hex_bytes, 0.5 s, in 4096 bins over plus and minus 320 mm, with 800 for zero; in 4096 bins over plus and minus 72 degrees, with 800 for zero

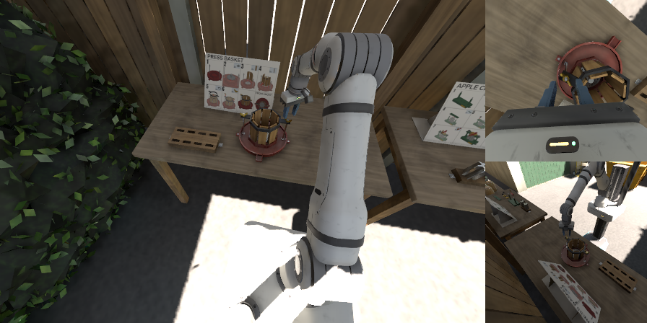R 218 586 654, 0 100 1, -91 0 -42, 38. Base. Camera 784, 0 83 55, 100 0 0

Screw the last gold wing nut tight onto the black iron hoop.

9508B7631800800800A75800800800
